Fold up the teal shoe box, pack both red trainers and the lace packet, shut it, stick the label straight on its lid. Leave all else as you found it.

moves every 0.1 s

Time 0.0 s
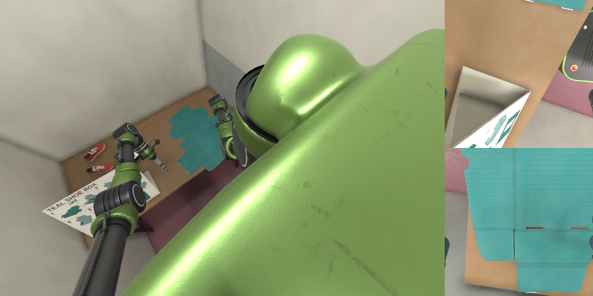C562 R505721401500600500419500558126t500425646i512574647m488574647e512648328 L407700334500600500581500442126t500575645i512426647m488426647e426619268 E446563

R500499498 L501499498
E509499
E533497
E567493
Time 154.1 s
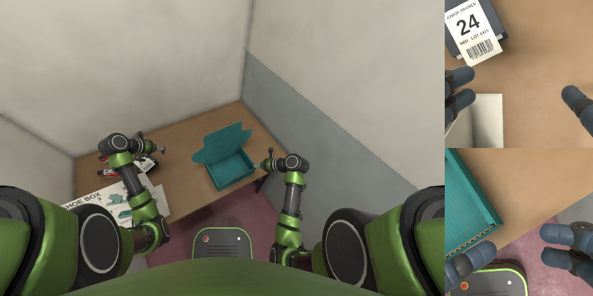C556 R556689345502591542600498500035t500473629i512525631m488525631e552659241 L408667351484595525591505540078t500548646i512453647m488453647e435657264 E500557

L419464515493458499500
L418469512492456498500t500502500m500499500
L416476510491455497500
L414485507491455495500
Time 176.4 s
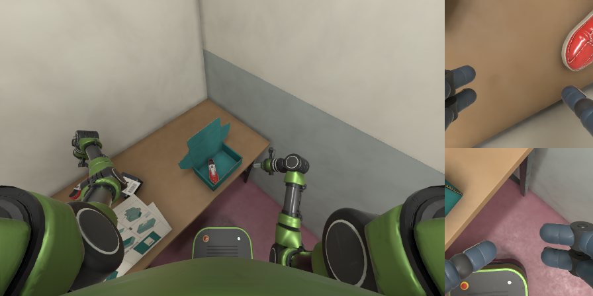C556 R556689345502591542600498500035t500473629i512525631m488525631e553659240 L318701349495599487401493488078t500548645i512453647m488453646e398631296 E500557

L446493444491525510500
L450493448492523510500
L454493451493521509500
L458493455494518509500
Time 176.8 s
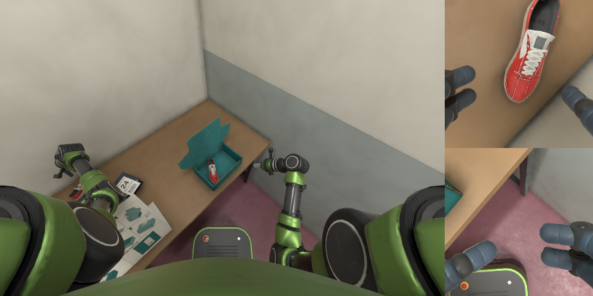C556 R556689345502591542600498500035t500473629i512525631m488525631e553659240 L302699332481596481402484515078t500548645i512453647m488453646e396636286 E500557

L470494467496513507500
hold
L494498492
hold
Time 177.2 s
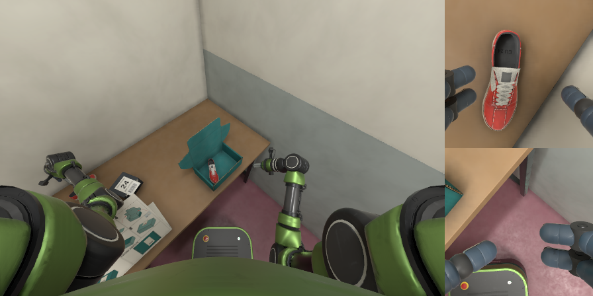C556 R556689345502591542600498500035t500473629i512525631m488525631e553659241 L294698325474595481406479526078t500548645i512453647m488453646e396638282 E500557

hold
L501499498500500500500
hold
hold
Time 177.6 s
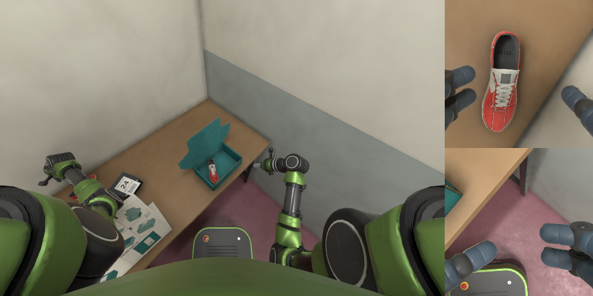C556 R556689345502591542600498500035t500473629i512525631m488525631e553659240 L294698324474594480406479526078t500548645i512453647m488453646e396638281 E500557

L501511499t500495500i500504500m500504500
L501523499t500494500i500505500m500505500
L501532500i500505500m500505500
L501535500t500494500i500505500m500505500
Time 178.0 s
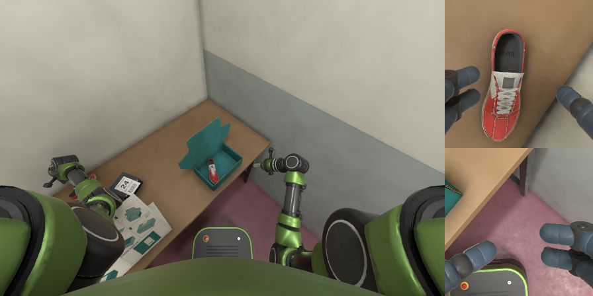C556 R556689345502591542600498500035t500473629i512525631m488525631e553659240 L294705324474594480406479526068t500543645i512457647m488458646e395637282 E500557

L501534500t500495500i500505500m500505500
L502533499t500495500i500505500m500505500
L501528499t500495500i500505500m500505500
L501522499t500495500i500505500m500505500
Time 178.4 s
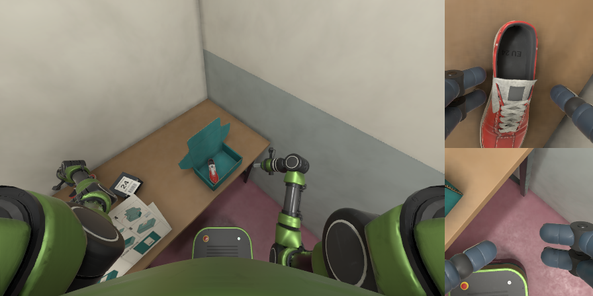C556 R556689345502591542600498500035t500473629i512525631m488525631e553659240 L294715324474594480406479526057t500537645i512463647m488463647e391634285 E500557

L501514499t500495500i500505500m500505500
Lt500495500i500505500m500505500
Lt500495500i500505500m500505500
Lt500496500i500505500m500501500
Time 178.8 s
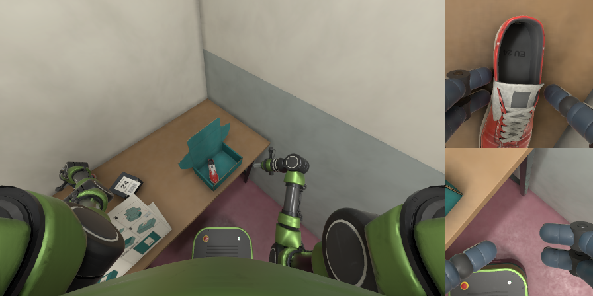C556 R556689345502591542600498500035t500473629i512525631m488525631e553659240 L294718324474594480406479526046t500531645i512468647m488467647e389631286 E500557

Lt500496500i500505500m500499500
Lt500496500i500505500m500499500
Lt500496500i500505500
Lt500496500i500500499
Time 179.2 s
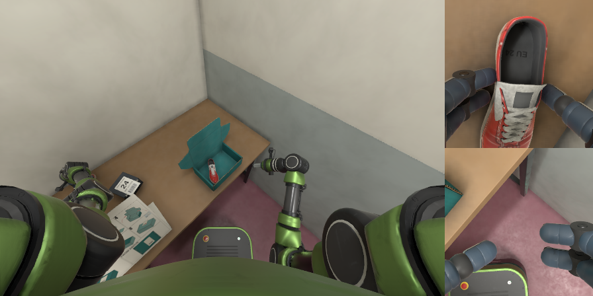C556 R556689345502591542600498500035t500473629i512525631m488525631e553659240 L294718324474594480406479526041t500527645i512472647m488466647e389631286 E500557

Lt500496500i500499500
Lt500496500
Lt500496500
Lt500491497i500508498m500508498
Lt500482493i500516496m500517497
Lt500474488i500523493m500524494
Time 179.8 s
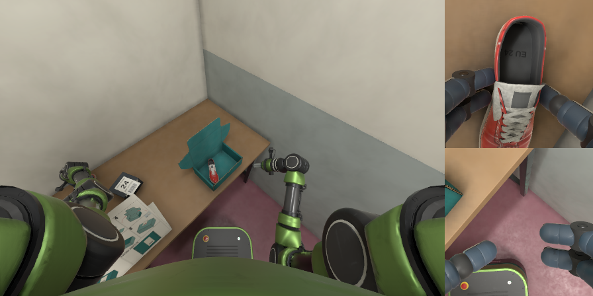C556 R556689345502591542600498500035t500473629i512525631m488525631e553659240 L294718324474594480406479526035t500522645i512472646m488467646e389631286 E500557

Lm500521495
Lt500475489i500525492m500520495
L501498499
L501492499t500476490
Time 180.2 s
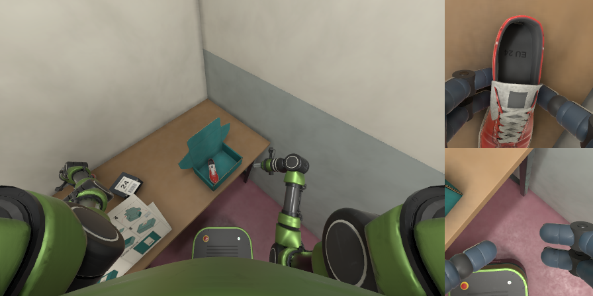C556 R556689345502591542600498500035t500473629i512525631m488525631e552659241 L293717325474595480406479526031t500520643i512472647m488470646e389631286 E500557

L501483499
L501469499
L501457499
L502450499
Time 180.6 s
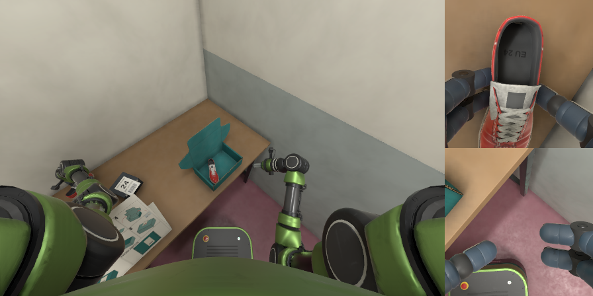C556 R556689345502591542600498500035t500473629i512525631m488525631e553659240 L294711324474594480406479526031t500519643i512472647m488470646e393635283 E500557

L502450499
L502462499
hold
L501490499
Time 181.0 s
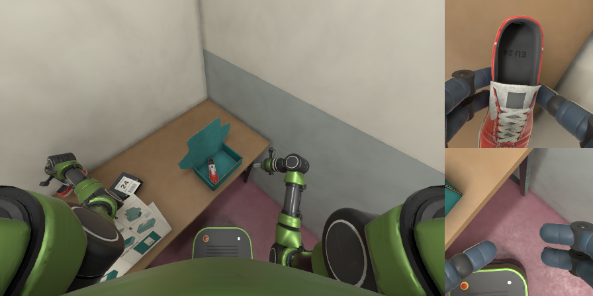C556 R556689345502591542600498500035t500473629i512525631m488525631e553659241 L294698324474594480406479526031t500519643i512472647m488470646e396638282 E500557

hold
Lt500478491i500526491m500521494
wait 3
L501498499
L502497499
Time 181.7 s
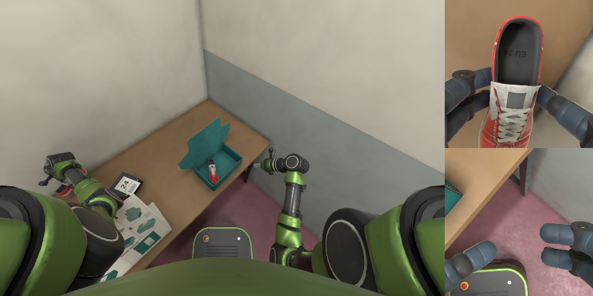C556 R556689345502591542600498500035t500473629i512525631m488525631e553659240 L294698324474594480406479526031t500519644i512472647m488470646e396638282 E500557

hold
hold
hold
L521493515498493500500
